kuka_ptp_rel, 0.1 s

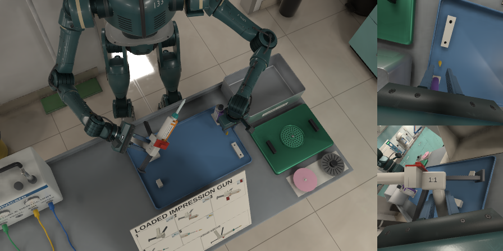R joints 32 24 -28 92 -102 62 -17, 545 -48 116, 32 83 -46, 76 -51 -41, 26. L joints 64 50 -68 90 73 -91 -125, 500 292 65, 1 0 -100, 31 -95 0, 30. Torso joints 432. Base. Camera 1056 -73 1471, -38 13 -91, 18 98 7

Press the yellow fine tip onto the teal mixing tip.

R: GRIP(0.4)
L: PTP_REL {A1 -0.70, A2 -0.19, A3 -0.25, A4 -0.46, A5 -0.48, A6 0.88, A7 -0.21}
